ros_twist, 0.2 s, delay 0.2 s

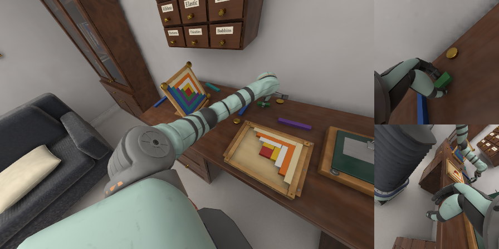R 399 -305 76, 0 0 -100, 0 100 0, 26, tips 13 20 104, 20 59 105, 6 59 105. L 715 372 17, 0 0 -100, -87 -49 0, 32, tips 13 -17 104, 20 -61 105, 6 -61 105. Base. Head 60 41. Camera 168 72 521, 20 65 -73, 84 -50 -21

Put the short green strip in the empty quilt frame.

right_twist: {linear: {x: 0.000, y: 0.000, z: 0.000}, angular: {x: 0.00, y: 0.00, z: 0.00}}
right_gripper: {position: 0.026}
right_thumb: {thumb_x: 0.000, thumb_y: 0.000, thumb_z: 0.000}
right_index: {index_x: 0.000, index_y: 0.000, index_z: 0.000}
right_middle: {middle_x: 0.000, middle_y: 0.000, middle_z: 0.000}
left_twist: {linear: {x: 0.000, y: 0.000, z: 0.000}, angular: {x: 0.00, y: 0.00, z: 0.00}}
left_gripper: {position: 0.018}
left_thumb: {thumb_x: 0.000, thumb_y: -0.022, thumb_z: 0.000}
left_index: {index_x: 0.000, index_y: 0.028, index_z: 0.001}
left_middle: {middle_x: 0.000, middle_y: 0.038, middle_z: 0.000}
cmd_vel: {linear: {x: 0.000, y: 0.000}, angular: {z: 0.00}}
head: {pan: 0.00, tilt: 0.00}
